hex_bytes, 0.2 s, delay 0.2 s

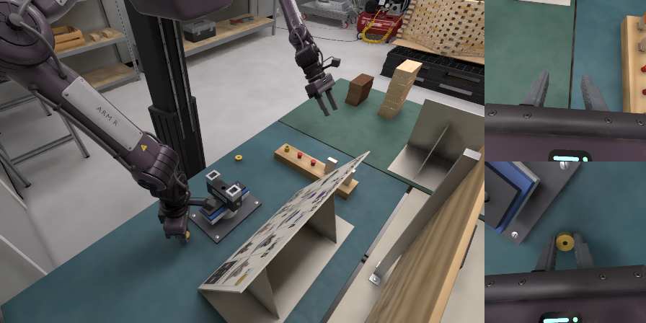R -170 639 388, 0 100 0, 3 0 -100, 24. L 318 519 828, 46 77 -45, -69 0 -72, 46. Base. Camera 1455, -1 68 73, 100 2 0

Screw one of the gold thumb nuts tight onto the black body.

8287EF68D8037FE71CFFC800800800800800800955800800800
